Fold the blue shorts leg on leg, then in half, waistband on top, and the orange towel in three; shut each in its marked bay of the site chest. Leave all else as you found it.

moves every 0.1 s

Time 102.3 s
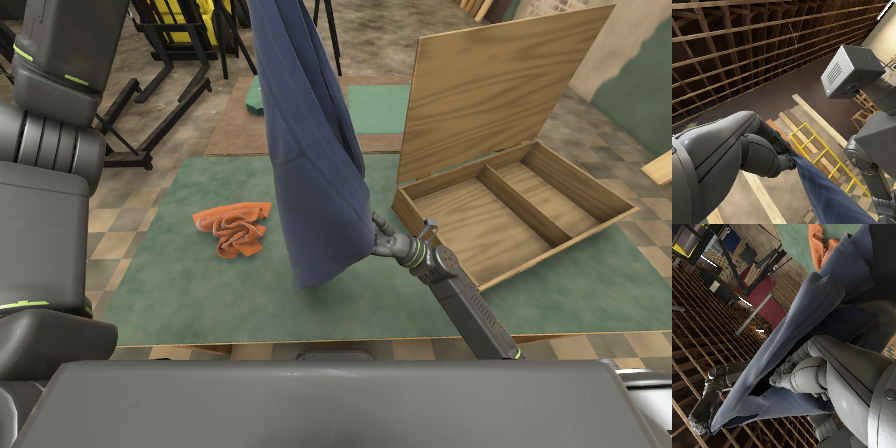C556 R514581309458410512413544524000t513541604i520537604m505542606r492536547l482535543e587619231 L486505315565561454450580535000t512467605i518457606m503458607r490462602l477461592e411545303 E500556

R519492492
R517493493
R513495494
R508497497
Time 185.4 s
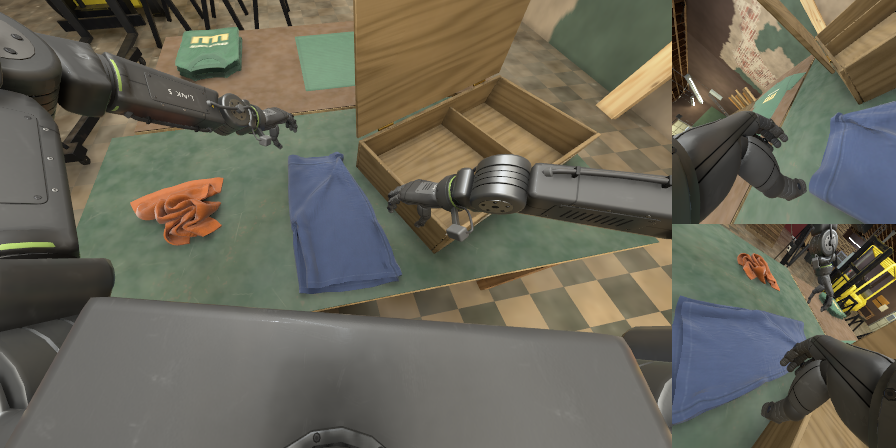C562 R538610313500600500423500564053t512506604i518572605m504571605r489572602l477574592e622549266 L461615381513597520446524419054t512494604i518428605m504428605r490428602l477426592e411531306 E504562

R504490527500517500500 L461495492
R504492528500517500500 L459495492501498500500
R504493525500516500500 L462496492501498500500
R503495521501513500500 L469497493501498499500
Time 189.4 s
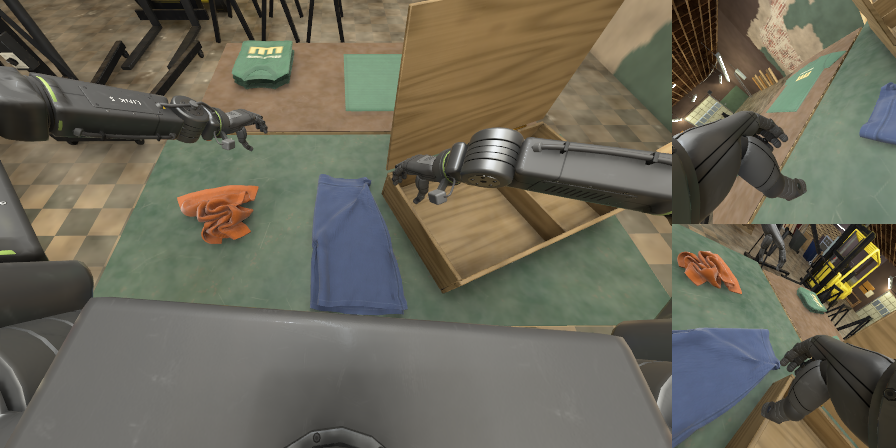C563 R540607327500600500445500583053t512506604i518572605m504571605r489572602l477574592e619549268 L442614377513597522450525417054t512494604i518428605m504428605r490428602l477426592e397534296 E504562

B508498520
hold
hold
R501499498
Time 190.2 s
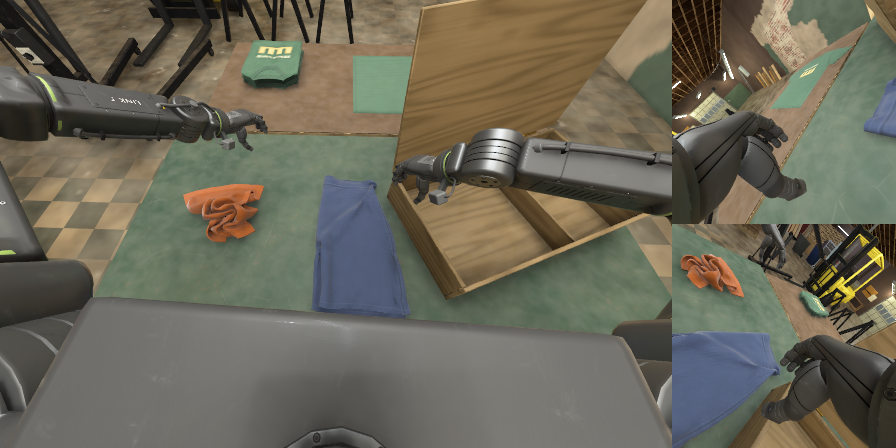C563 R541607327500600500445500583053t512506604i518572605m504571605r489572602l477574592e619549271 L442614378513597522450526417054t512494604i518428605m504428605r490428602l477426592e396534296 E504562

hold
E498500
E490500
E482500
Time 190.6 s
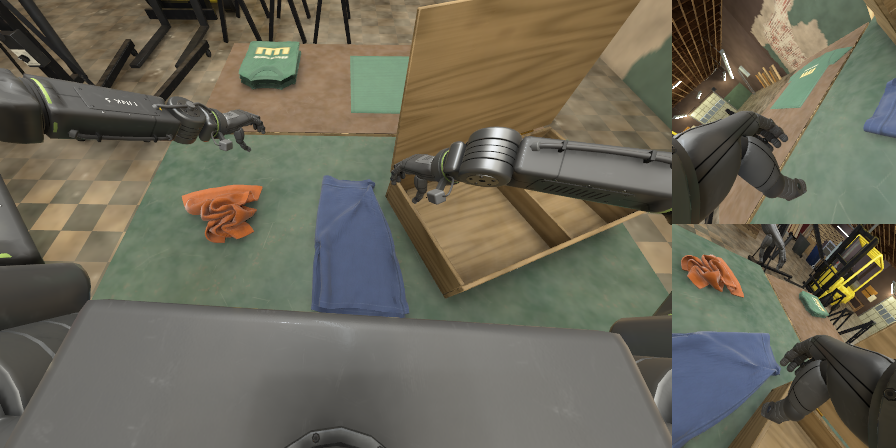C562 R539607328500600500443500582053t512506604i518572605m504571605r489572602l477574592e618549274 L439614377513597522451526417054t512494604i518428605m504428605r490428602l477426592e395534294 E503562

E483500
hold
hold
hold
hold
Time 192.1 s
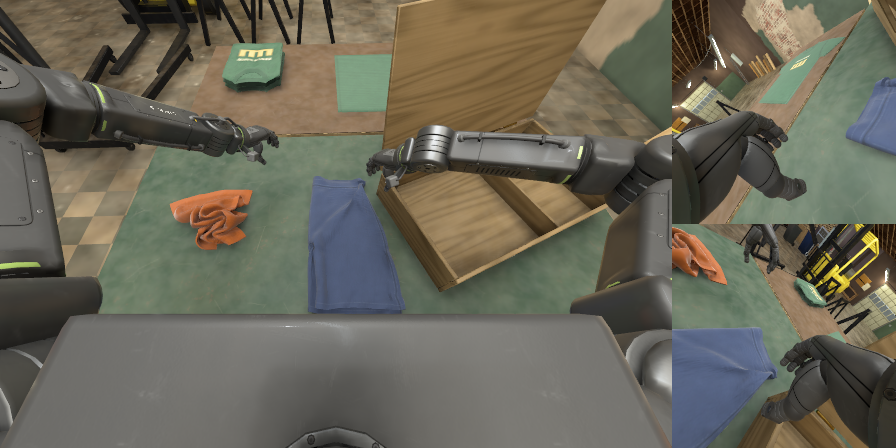C562 R527621347500600499447501585053t512506604i518572605m504571605r489572602l477574592e604556293 L451626375508599514458516411054t512494604i518428605m504428605r490428602l477426592e408536302 E500562

R485533538501506500500e467516524 L541526503495498503500
R485533538501506500500 L542526503495498503500
R485533538501507500500 L541525503495498503500
R485532538501507500500 L541525503495498503500
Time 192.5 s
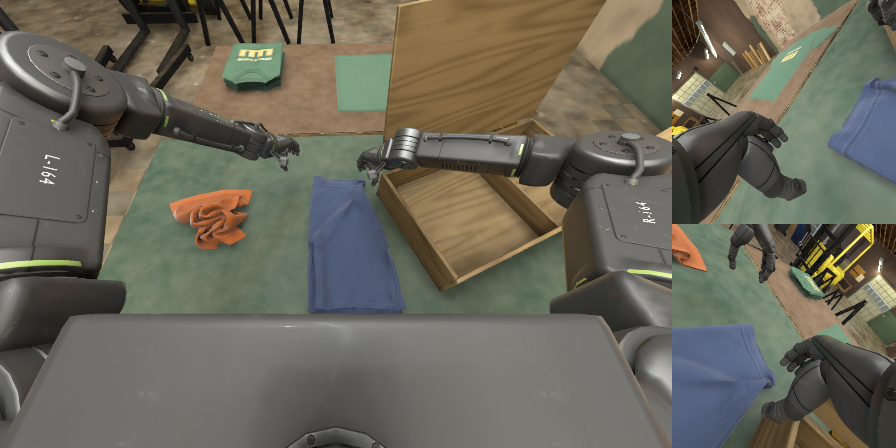C563 R522633361500600499453501588053t512506604i518572605m504571605r489572602l477574592e592562301 L465636377504600508460509409054t512494604i518428605m504428605r490428602l477426592e423541309 E500562

R485532538502507500500 L541526503495497502500
R485531537502506500500 L540526503495497502500
R487526532502506500500 L534521502496498502500
R490520524501504500500 L527516501497499501500
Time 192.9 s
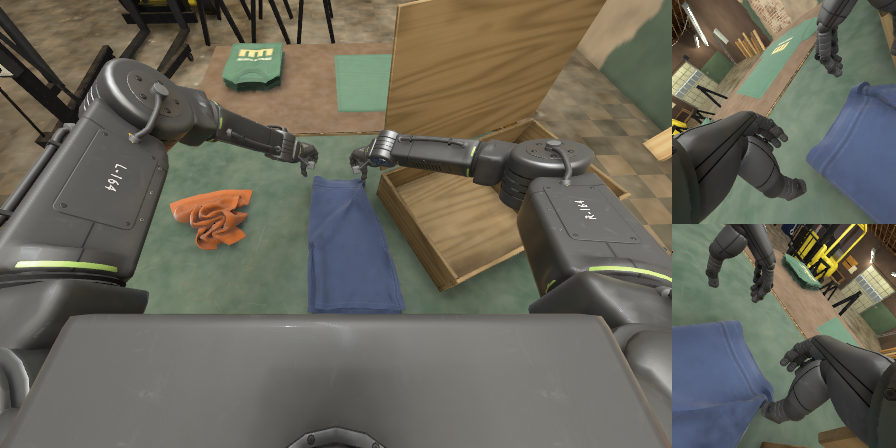C563 R517644374500600500460500592053t512506604i518572605m504571605r489572602l477574592e578570305 L479645378501600501462502407054t512494604i518428605m504428605r490428602l477426592e437549312 E500562

R495512514501503500500 L516509499
hold
hold
hold
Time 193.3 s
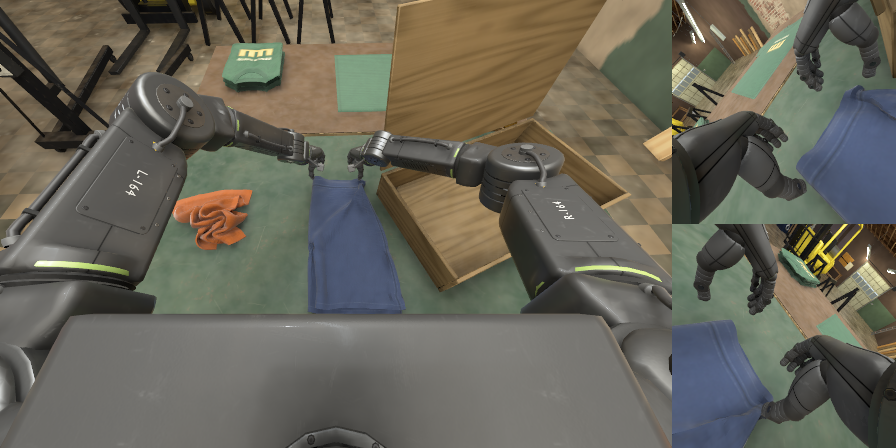C563 R516647377500600500462500593053t512506604i518572605m504571605r489572602l477574592e573572306 L483647378500600500462500407054t512494604i518428605m504428605r490428602l477426592e441552313 E500562

hold
hold
L499499498
L498499497
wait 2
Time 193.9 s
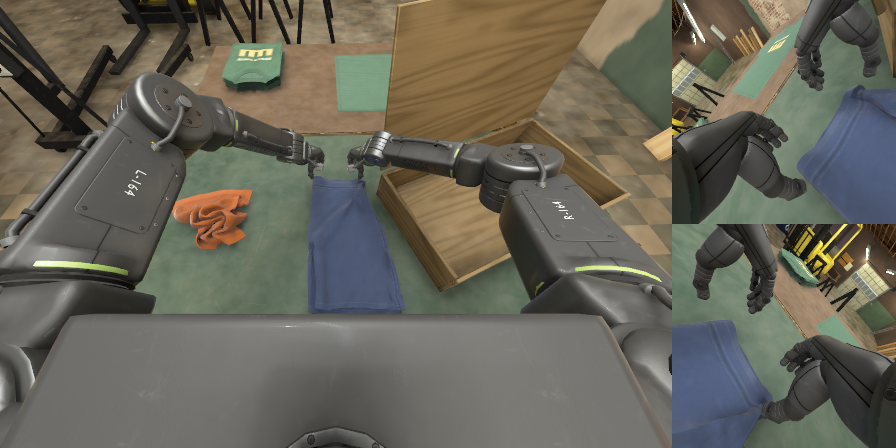C563 R516647378500600500463500593053t512506604i518572605m504571605r489572602l477574592e573572306 L482647378500600500462500407054t512494604i518428605m504428605r490428602l477426592e441552313 E500562

hold
R500502500499499500500t500498500i500502500m500503500r500502500 L501503498499500501500t500501500i500498500m500498500r500498500
R499505501499498499500t500496500i500505500m500505500r500505500l500502500 L503506500499501501500t500504500i500495500m500495500r500495500l500498500
R498510503498497499500r500504500 L505511501498502502500
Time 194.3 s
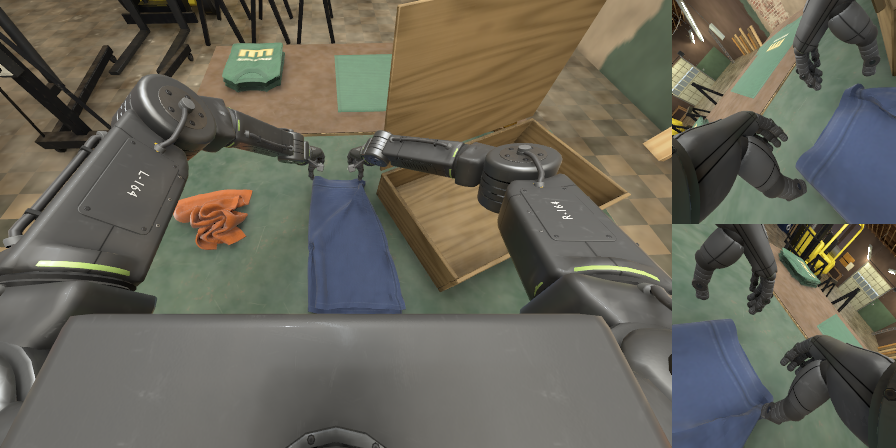C562 R516648378500600499462501592056t512505604i518574605m504574605r489574602l477575592e572573307 L483648379500600499462499407057t512495604i518426605m503426605r490426603l477425592e442553313 E500562

R497514504497497499500l500503499 L507514502497503502500l500497499e507525497
R496516505496496498500l500502499 L507516502497504502500l500498499e502535496
R496517504496496498500 L506517502496504501500e500539493
R496517502497496498500 L504518500497505501500e502540492
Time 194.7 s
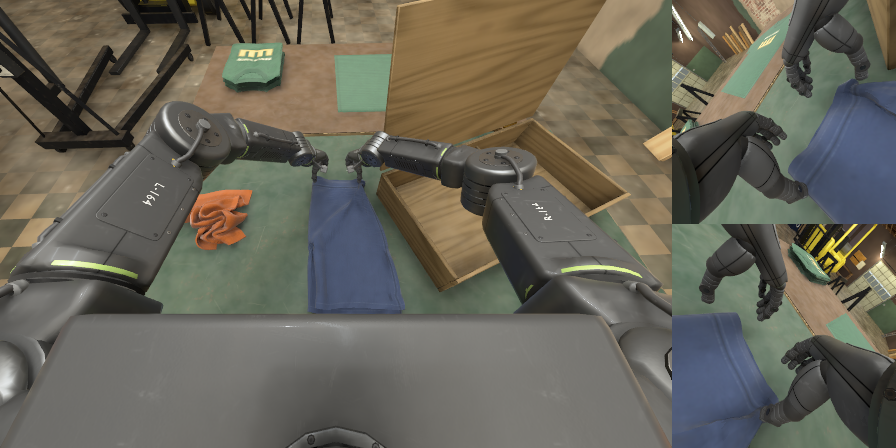C563 R515654380502600495458506590061t512503604i518577605m504576605r489577602l477575592e564576307 L485654380497600495459495409062t512498604i518423605m503423605r490423602l478425592e443562312 E500562

R497518500497496499500 L504518499497504501500e506539490
R498517499 L503518498498503501500e508535489
R498518498 L502518497e510532490
R498517498 L501518496e511528490
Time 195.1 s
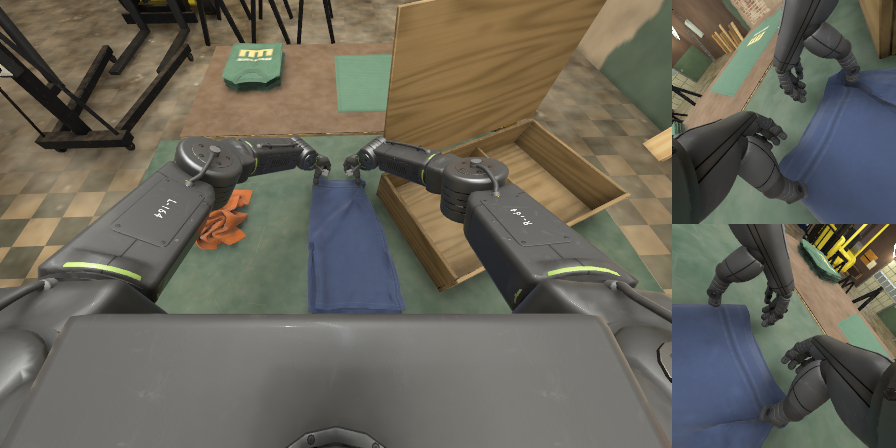C563 R514661380503600492454509589061t512503604i518577605m504576605r489577602l477575592e557580306 L486661380496600492455491411062t512498604i518423605m503423605r490423602l478425592e446574309 E500562

R499518497 L501518496
R499515496 L500515496
R499511495 L500511496
R500506496 L501505496
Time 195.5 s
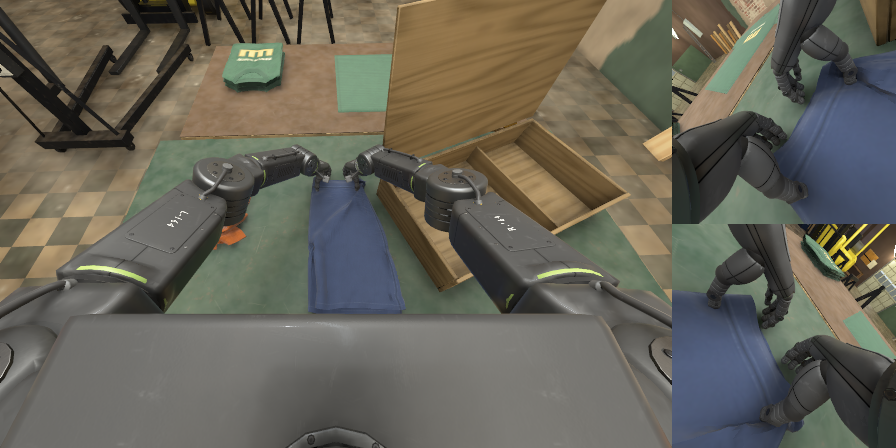C563 R513667380503600492454509589061t512503604i518577605m504576605r489577602l477575592e552585304 L487667380496600492455491411062t512498604i518423605m503423605r490423602l478425592e450581306 E500562

hold
Rm500500501 L500500497
R500500497500500499500 Lt501500500
Rt500499500 Lt501500501
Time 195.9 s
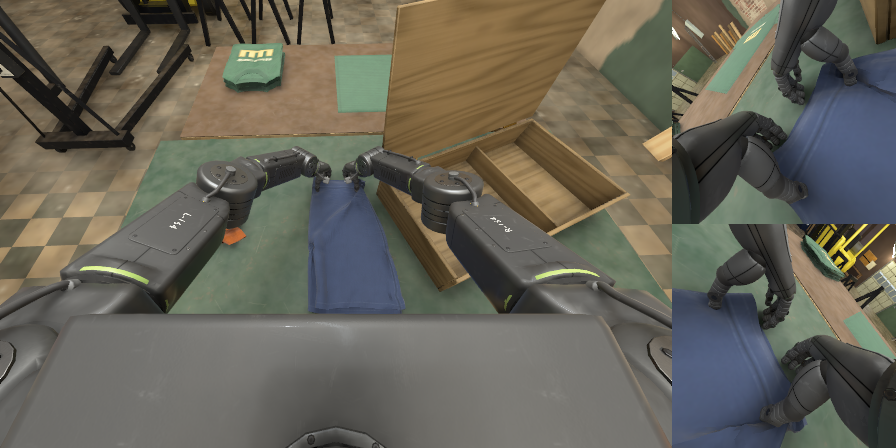C562 R513667380503600493454508589061t512503604i518576605m503576605r489577602l477575592e551585304 L487667380496600493455492411062t512498604i518423605m503423605r490423602l478425592e450582306 E500562

Rm500501501 L500500497m500500501
hold
Lm500500501
Rt500504500i500496500m500497500r500497500l500498500 Lt500499500i500504500m500503500r500502500l499502500
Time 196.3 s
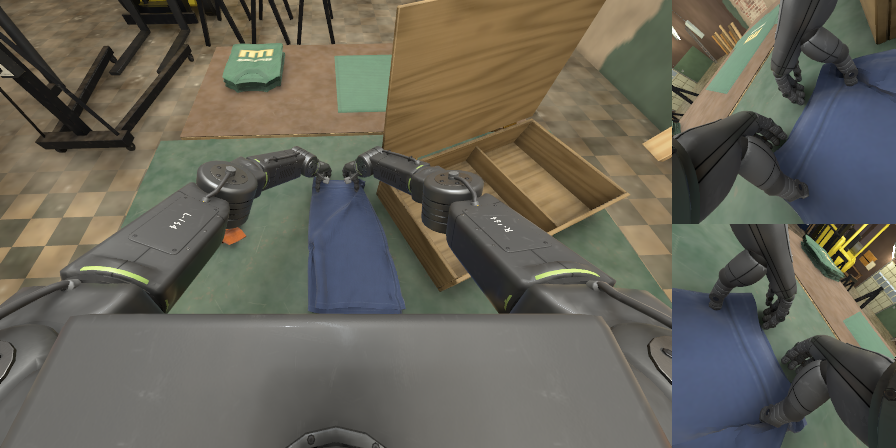C562 R513667380504600493455508589062t512502604i518577605m503576605r489577602l477575592e551585304 L487667380496600493455492411062t512498605i518423605m503424605r490423602l478425592e450582306 E500562

Rt500506500i500494500m500495500r500495500l500496500 Lt500497499i500506500m500505500r500504500l499504500
Rr500495500l499497500 Li500506500r500504500l499503500
Rt500506500i500494500m500495500r500495500l499500499 Lt500496500i500506500m500505500r500504500l499500499
Rt500505500i500494500m500495500r500495500l499502498 Lt500494500i500506500m500505500r500504500l499498498
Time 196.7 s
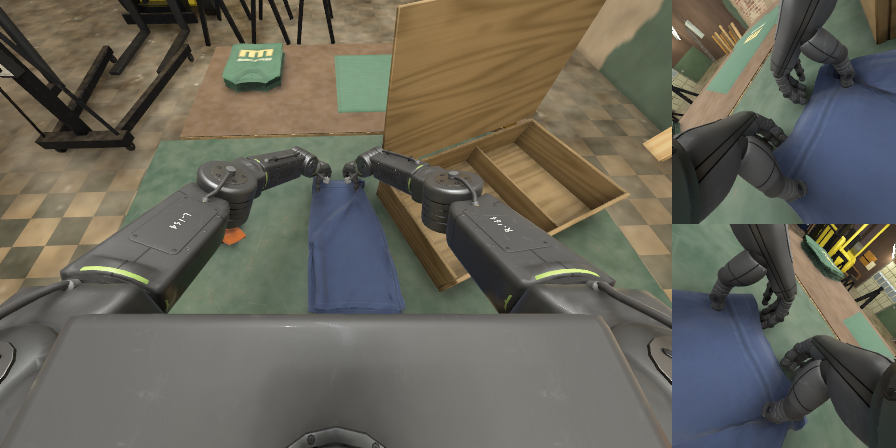C562 R513667380504600493454508589052t512507604i518572605m503572605r489571602l478568593e551585304 L487667380496600493455492411055t512496604i518429605m503427605r490427602l478432593e450582306 E500562

Rt500505500m500495500r500495500 Lt500494500i500506500m500505500r500505500
Rt500505500i500495500m500495500r500495500l500506498 Li500505500m500505500r500505500l499494498
Rt500505500i500495500m500495500r500495500 Lt500495500i500505500m500505500r500505500
Rt500505500i500495500m500495500r500495500l500504500 Lt500494500i500505500m500504500r500505500l500496500
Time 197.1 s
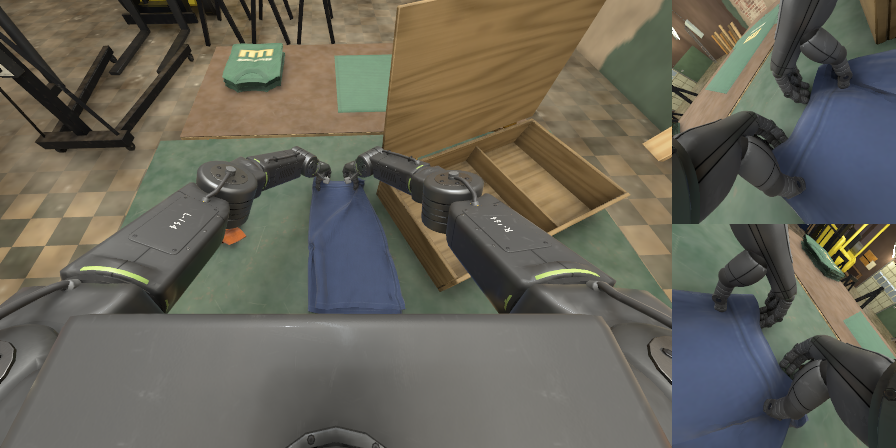C562 R513667380504600493454508589044t512511604i517568605m503566605r489565602l477574591e551585304 L487667380497600492455492411046t512491604i518433605m503433605r490433602l476426591e450582306 E500562

Rt500505500i500495500m500496500r500495500 Li500505500m500504500r500505500
Ri500495500m500496500r500495500 Lt500495500i500505500m500504500r500505500
Rt500504500i500495500m500496500r500495500 Lt500495500i500505500m500504500r500506500
Rt500504500i500495500m500496500r500495500 Li500505500m500504500r500506500
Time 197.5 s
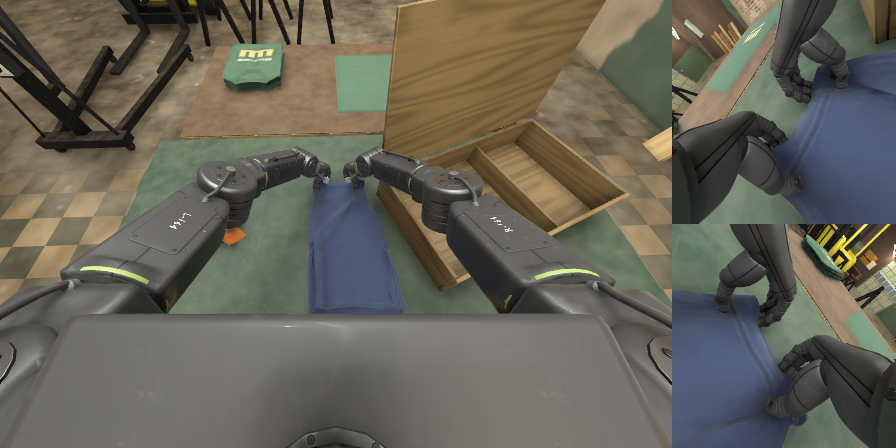C562 R513667380504600493454508589037t512513604i518564605m503561605r489559602l477575592e551585304 L487667380496600492455492411039t512489604i518438605m503438605r490439602l477424592e450582306 E500562

Rt500505500i500495500m500496500r500495500 Lt500495500i500505500m500504500r500506500
Ri500495500m500496500r500495500 Li500505500m500504500r500506500
Rt500505500i500495500m500496500r500495500 Lt500495500i500505500m500504501r500506500
Rt500506500i500495500m500495500r500495500 Lt500495500i500506500m500504501r500506500
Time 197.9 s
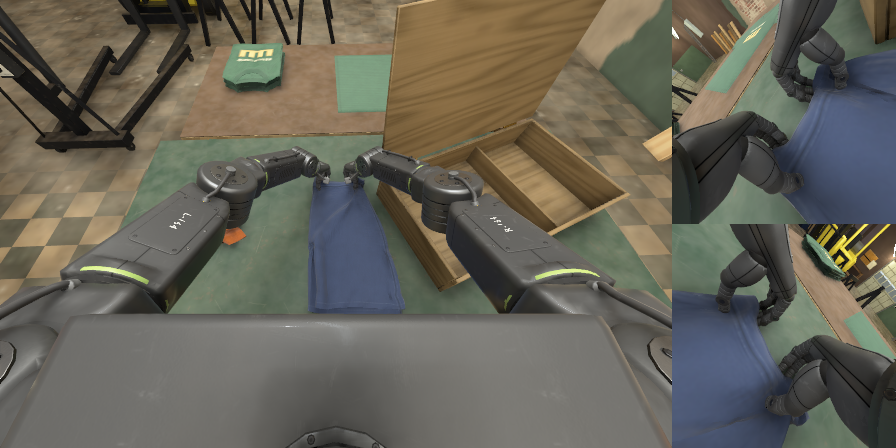C562 R513667380504600493454508589031t512515605i518560605m503557605r489553602l477575592e551585304 L487667380496600492455491411033t512487605i518442606m503442605r490447603l477425592e450582306 E500562

Ri500494500m500495500r500495500 Lt500494500i500506500m500505500r500506500
Rt500507500i500494500m500495500r500494500 Li500507500m500506500r500506500
Rt500507500i500494500m500495500r500494500 Lt500493500i499507500m500506500r500506499
Rt501503499i500493499m500495500r500494500 Lt500493500i499508500m500506500r500506499
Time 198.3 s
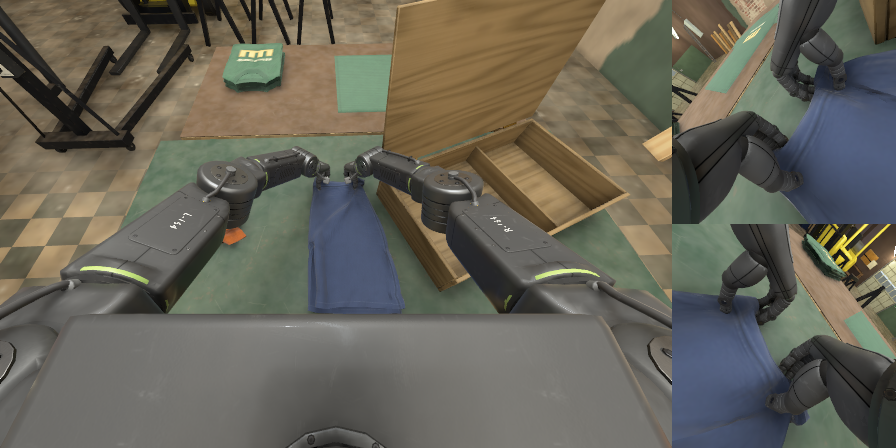C562 R513667380504600492454509589024t512517605i518555606m503551605r489547603l477575592e551585305 L487667380496600492455491411025t512485605i518448606m503448606r490454602l477425592e450582306 E500562

Ri500493499m500495500r500494499 Lt500492499i500509499m500506499r500506500
Ri500493500m500495500r500494499 Lt500497499i500509498m500506499
Ri500495500m500495500r500495500 Li500508498m500506499r500504500
Rt500502500i500494500m500494500 Li500506499m500505500
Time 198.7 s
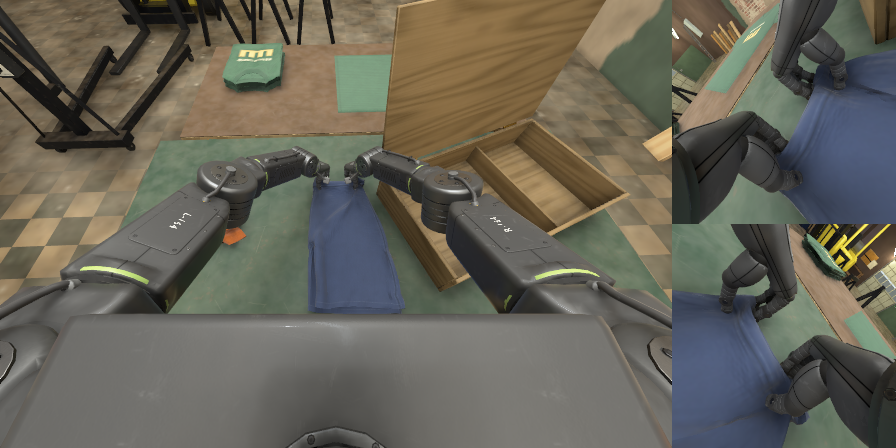C562 R513667380504600492454509589018t513516604i518548606m503545606r489540602l477575592e551585304 L487667380496600492455491411017t512485605i518456606m503455605r490460603l476425592e450582306 E500562

Ri500493499m500494500r500498500 Li500505499m500505500
Ri500493499m500494500 Li500505498m500505500
Ri500493498 Lt501488499i499506498m500502499
Rt502522495i498489495m501494496 Lt503469491i498514493m501506496l500501500
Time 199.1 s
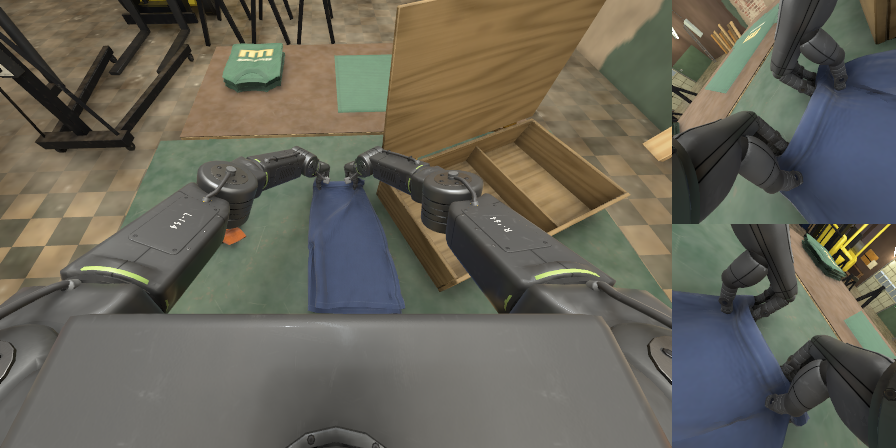C562 R513667380504600492454509589013t512515605i518542606m503540606r489538602l477575592e551585304 L487667380496600492455491411013t513484605i519459605m503460605r490461602l476425592e450582306 E500562

Rt504539485i497481490m501490493l500499500 Lt505455479i496522487m501510493l500502501
Rt507549473i497475485m502486491l500498501 Lt506455473i496525484m501513492l500502501
Lt506459475l500502501
Ri497476485l500498501 Lt506459475m501513493
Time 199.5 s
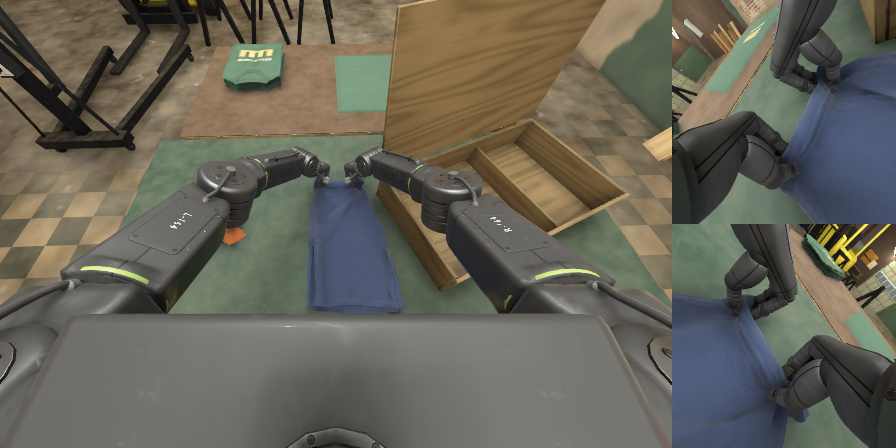C562 R513667380504600492454509589002t513524604i517539604m503539606r489538602l476574592e551585304 L487667380496600492455491411002t513475603i518460605m504461604r490462602l476427592e450582306 E500562

Rt507544472i496475483m502486491 Lt506458474i496526483m501514492l501500500
Rl501499500 Lt506458473m502515492
Rt507545472 Lt506457473
hold
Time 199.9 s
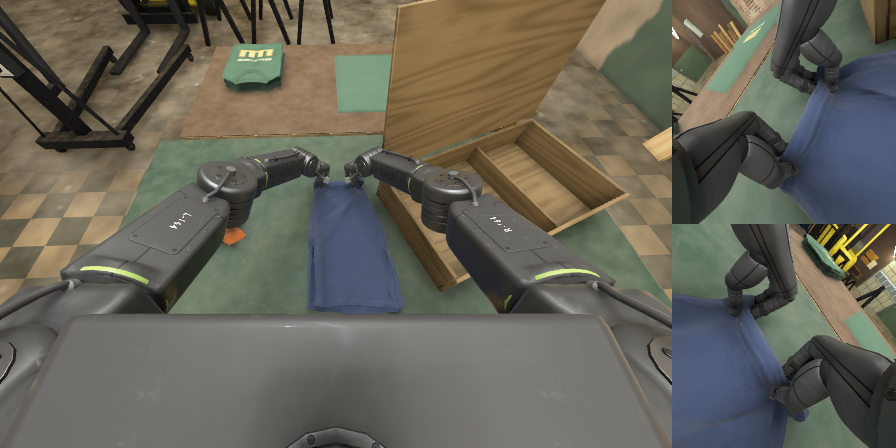C562 R513667380504600492454509589002t513525604i518540605m503539606r490537602l477570593e551585304 L487667380496600492455491411002t513474604i518460605m503461605r490462602l477427592e450582306 E500562

Lm502514491
hold
Rl500503499
R501499498 Lt506457472
R501496498 L500497498
R501493497 L500493497
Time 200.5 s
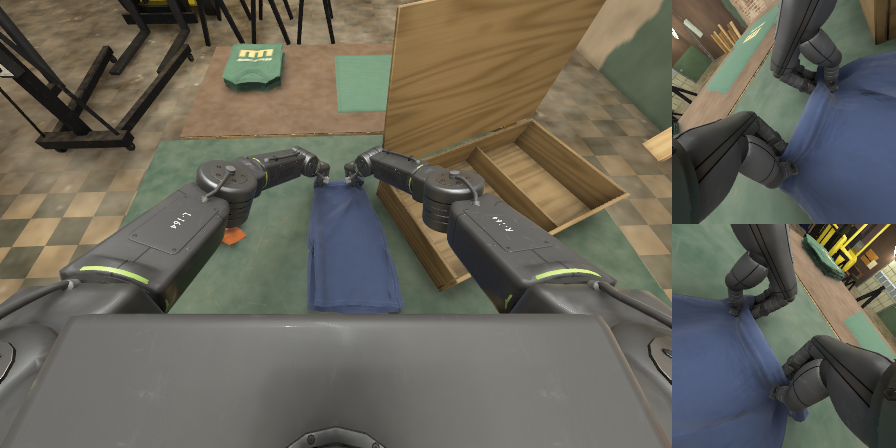C562 R513667380504600492454509589002t513525604i518540605m503539606r490537602l477570593e551585304 L487667380496600492455491411002t513474604i518460605m503461605r490462602l477427592e450582306 E500562

R501488496 L500488496
R500483494 L499483494
R500480494 L499480493e480482507
R501479493e518484506 L499479493e481483506
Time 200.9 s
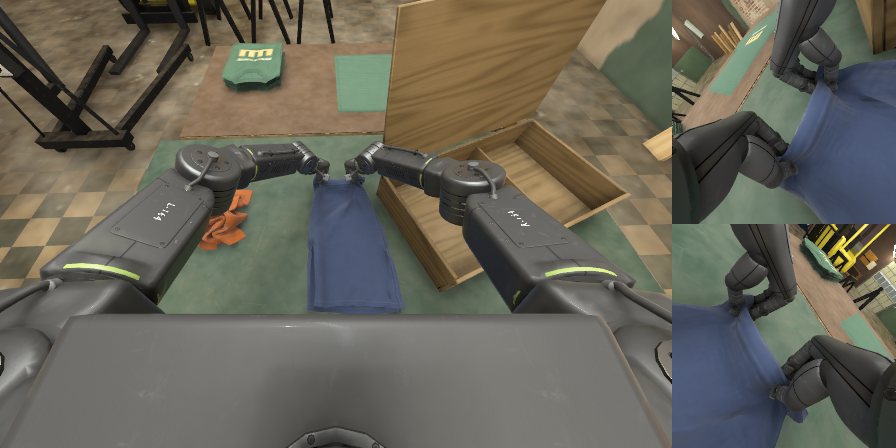C563 R513662378504600493455508589002t513525604i518540605m503539606r490537602l477571593e558581306 L487662378496600492455491411002t513474604i518460605m503461605r490462602l477427592e444576308 E500562

R501480493e515484505 L500479493e484485505
R500480493 L500480493e485487503
R500480494 L500480493e485490502
R500481495 L499481494
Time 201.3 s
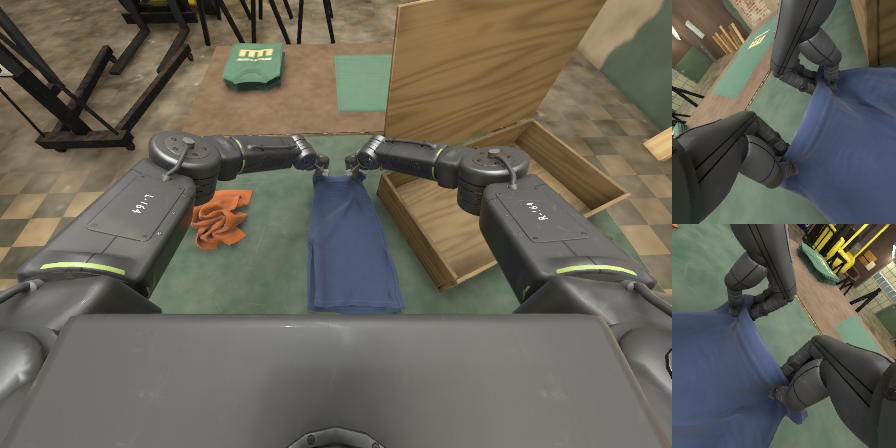C563 R513655377504600493455508589002t513525604i518540605m503539606r490537602l477571593e564575307 L487655377496600493455492411002t513474604i518460605m503461605r490462602l477427592e438570309 E500562

R500484495 L499483495
R500487496 L499487495
R501492496 L500492496
hold
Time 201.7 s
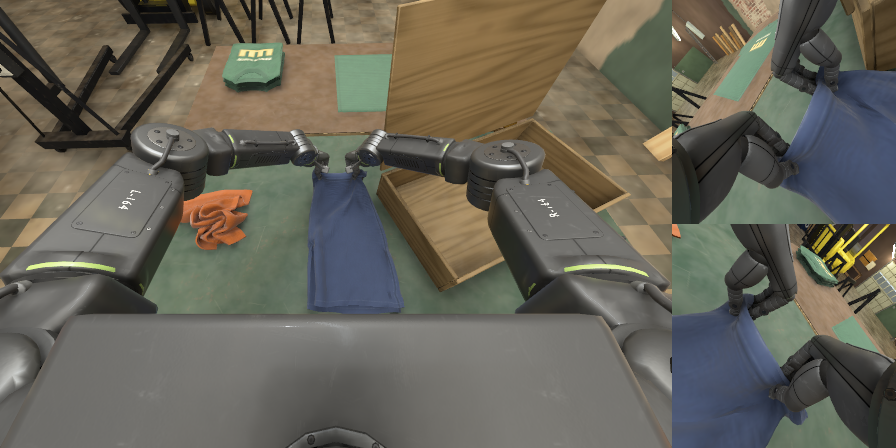C563 R513651376504600493455508589002t513525604i518540605m503539606r490538602l477571593e567572308 L487651376496600492455492411002t513474604i518460605m503461605r490462602l477427592e435567310 E500562

hold
hold
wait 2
R500493496 L500494495
R500487492 L500488492501500500500
